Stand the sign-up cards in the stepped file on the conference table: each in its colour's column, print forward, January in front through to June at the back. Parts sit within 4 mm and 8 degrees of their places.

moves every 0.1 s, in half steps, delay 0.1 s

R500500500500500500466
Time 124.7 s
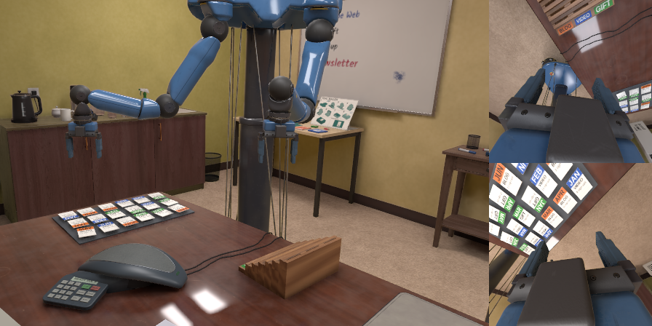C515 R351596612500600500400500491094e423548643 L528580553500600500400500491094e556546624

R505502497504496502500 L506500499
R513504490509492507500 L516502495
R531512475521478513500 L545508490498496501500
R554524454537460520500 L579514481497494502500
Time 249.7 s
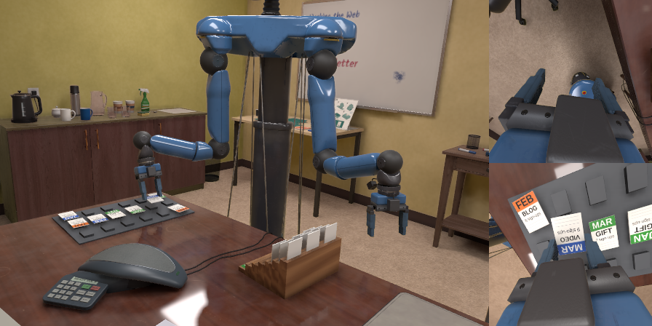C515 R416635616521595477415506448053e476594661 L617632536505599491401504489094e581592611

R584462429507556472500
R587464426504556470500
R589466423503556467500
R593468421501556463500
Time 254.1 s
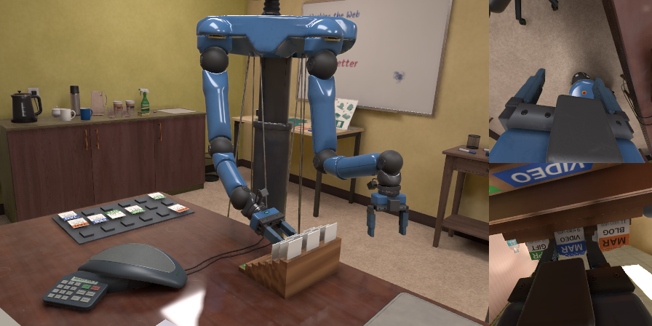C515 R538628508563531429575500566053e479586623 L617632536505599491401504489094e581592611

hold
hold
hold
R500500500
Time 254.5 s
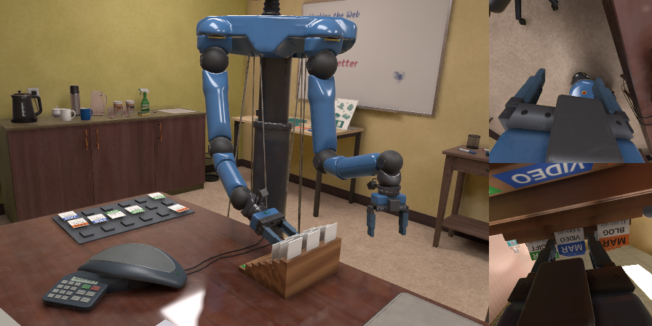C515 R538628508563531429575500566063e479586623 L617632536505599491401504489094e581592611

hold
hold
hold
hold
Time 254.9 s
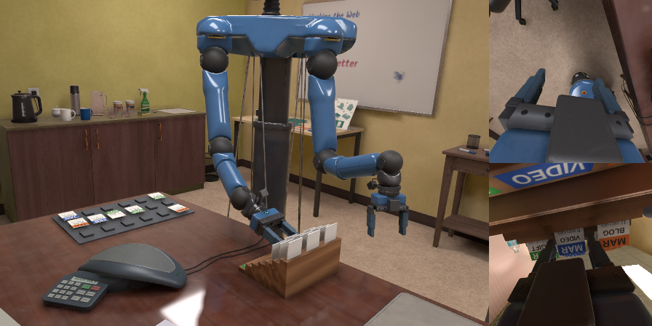C515 R538628508563531429575500566061e479586623 L617632536505599491401504489094e581592611

hold
R494494508
R482488519502500501500
R456484539508500506500
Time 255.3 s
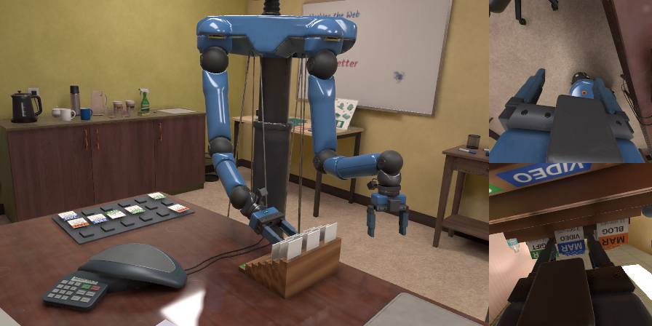C515 R536627510563532429575500566061e478588626 L617632536505599491401504489094e581592611

R430480559514500514500
R409490573527498524500
R395502578536500531500
R388510577537500534500
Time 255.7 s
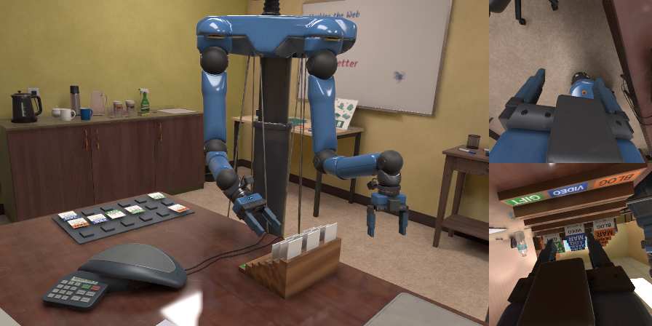C515 R520625523558550435575500567061e473592638 L617632536505599491401504489094e581592611

R388514577535500533500
R388514577533500529500
R387512579530500526500
R387512579529498525500
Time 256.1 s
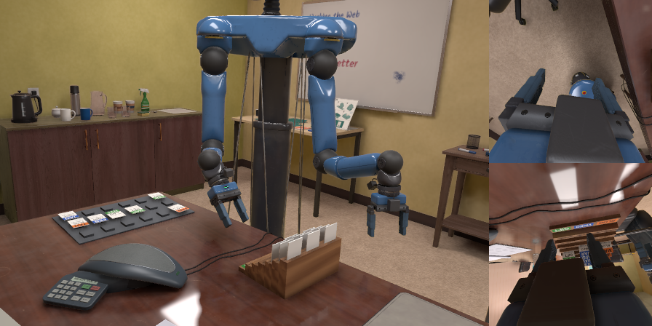C515 R492628542540579453575501566061e469594649 L617632536505599491401504489094e581592611

R387514579527498524500
R388514577527498524500
R388512577527498524500
R387512579528500522500
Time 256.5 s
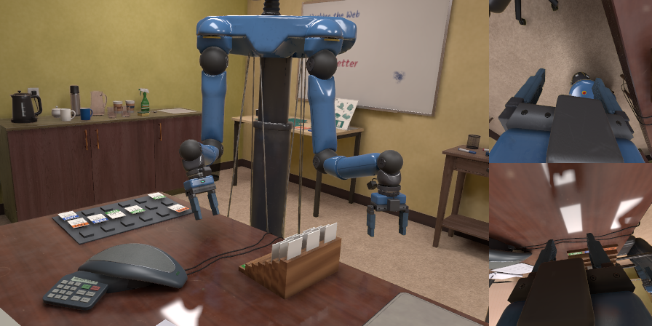C515 R467630560525592470575501566061e468594653 L617632536505599491401504489094e581592611

R387512579528500522500
R387514579527498524500
R387512579527498524500
R387512579529498525500
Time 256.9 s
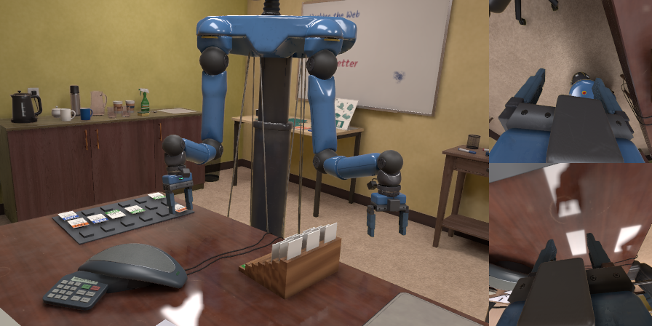C515 R442633577509599490575500566061e467594654 L617632536505599491401504489094e581592611

R385512577532498528500
R384512579535498530500
R385512580536498531500
R388512577536498531500
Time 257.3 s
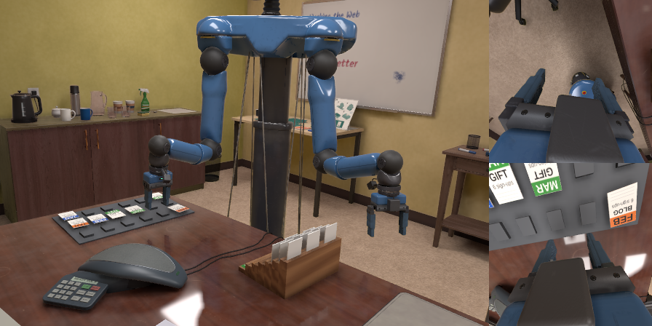C515 R420635593490599511575500566061e466594653 L617632536505599491401504489094e581592611

R397514572533498529500
R422520553521498519500
R448526533510498510500
R473524515
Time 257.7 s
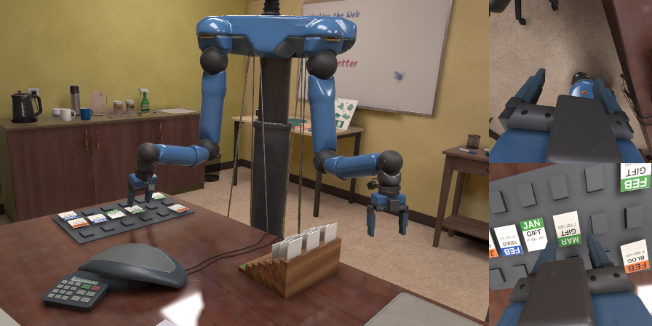C515 R400639606474592530575500566061e464594652 L617632536505599491401504489094e581592611

R492516504
hold
R500502500
hold
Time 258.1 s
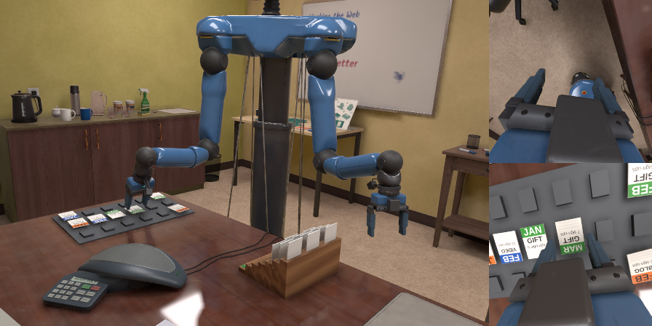C515 R398642607473591530574500567061e464594652 L617632536505599491401504489094e581592611

hold
R500506500
R500512500
R502520501
R502524501500500500488
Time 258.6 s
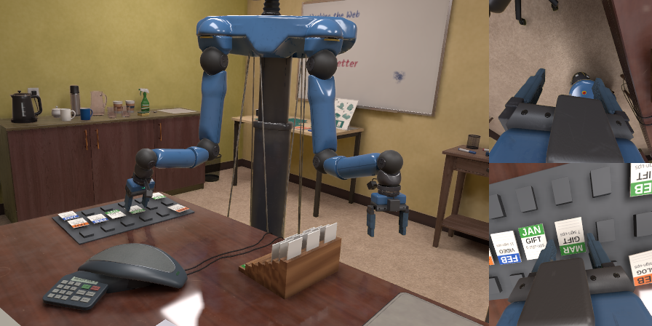C515 R398644607472591530574500567061e464594652 L617632536505599491401504489094e581592611

R500518500
R500508500
R500502500
hold
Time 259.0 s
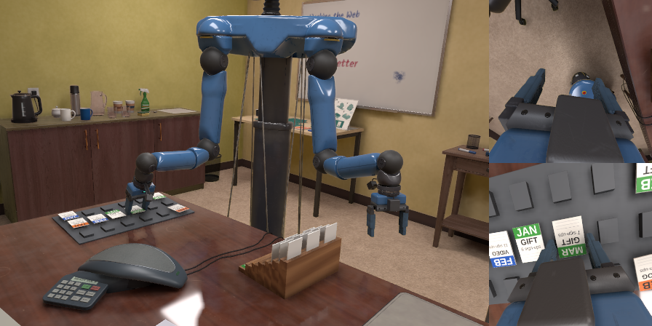C515 R398647608472591530574500567054e464594652 L617632536505599491401504489094e581592611

R500500500
hold
R500500500500500500495
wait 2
R500488500
R507476495498500499500
R532464472490498490500
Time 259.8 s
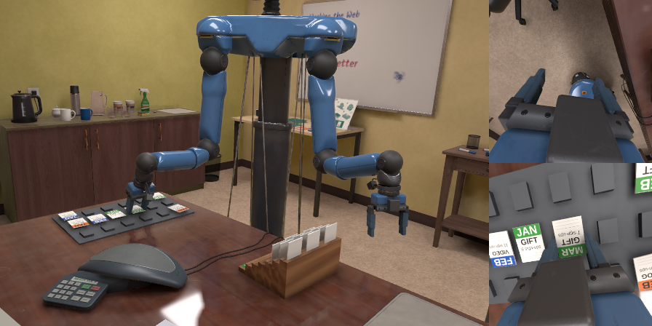C515 R398646608472591530574500567053e464594652 L617632536505599491401504489094e581592611

R562456444476498481500
R585460422467498474500
R601470411464498469500
R604474407464498469500
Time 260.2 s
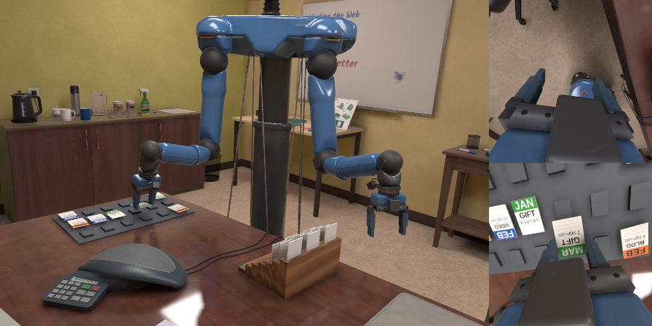C515 R410638597483597515574502568053e465594653 L617632536505599491401504489094e581592611

R604476407467498471500
R604478407469498475500
R606478408470500476500
R607476406470500476500
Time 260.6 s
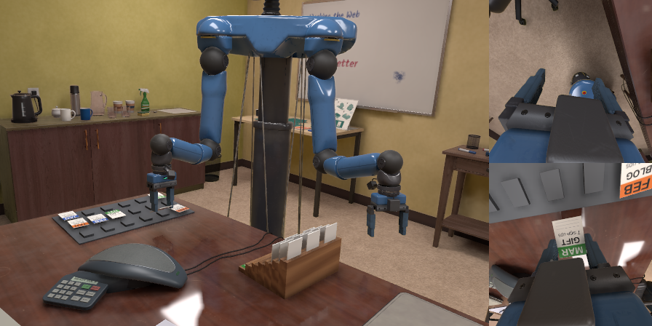C515 R436632574506599488573504568053e466594651 L617632536505599491401504489094e581592611

R604476407473498476500
R603478408475498477500
R603478408473500479500
R604478407473500479500
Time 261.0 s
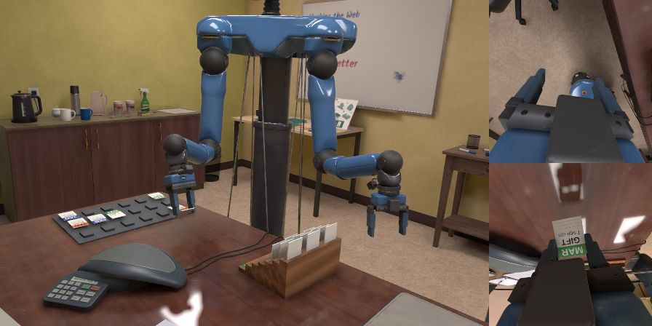C515 R456628556520594471573505568053e466593647 L617632536505599491401504489094e581592611

R605478409473498479500
R605478409472498478500
R603478408472498478500
R603478408472500478500
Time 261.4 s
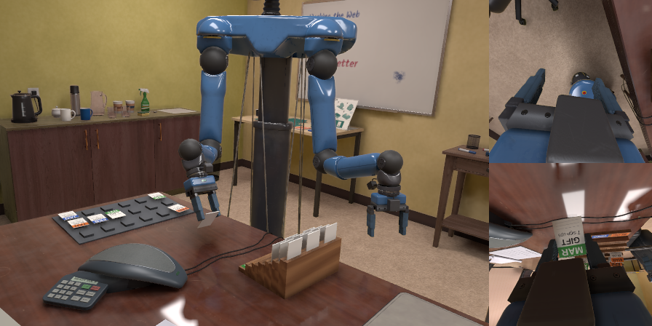C515 R482623534536580452573508568053e468592638 L617632536505599491401504489094e581592611

R603478408471500475500
R605478409467498471500
R603480408464498471500
R598486412467498474500
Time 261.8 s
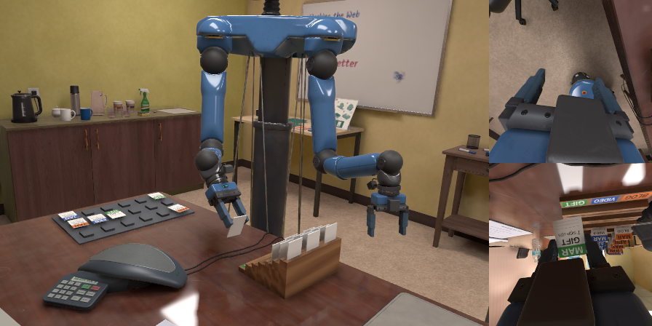C515 R502619516548563439574509567053e470590631 L617632536505599491401504489094e581592611

R589494420472500478500
R568508437483500486500
R548518456
R524518476
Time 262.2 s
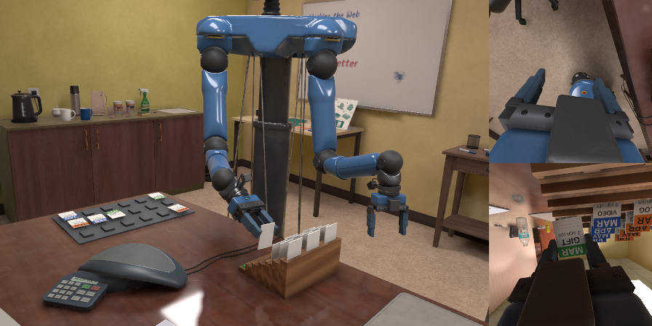C515 R522618498557541429574510566053e476584616 L617632536505599491401504489094e581592611

R506514492500502500500
hold
hold
hold
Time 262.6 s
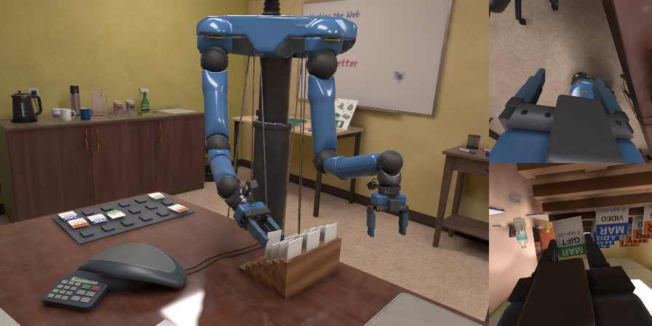C515 R524621496557541429575510565053e477583615 L617632536505599491401504489094e581592611

hold
R500512500
R499520502
R500518503
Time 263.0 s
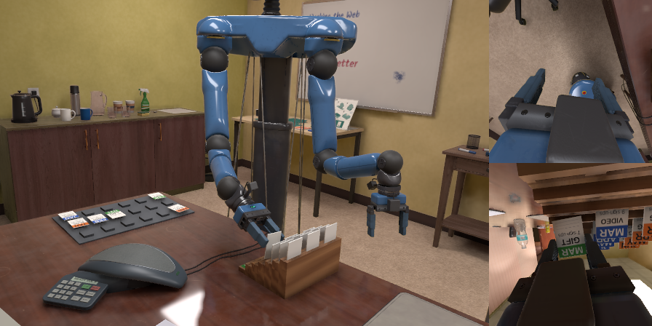C515 R524623496557541429575510565053e477583615 L617632536505599491401504489094e581592611

R502514501501500498500
R500518500505500494500
R497520498509500489500
R495518496509500492500
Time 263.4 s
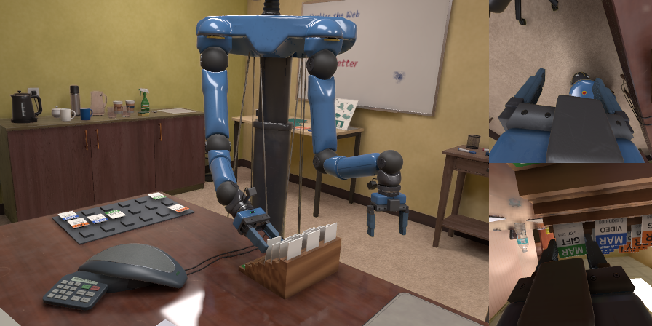C515 R524627496558541430575506566053e477582614 L617632536505599491401504489094e581592611

R495514496508500493500
R497512500
R500506500
hold
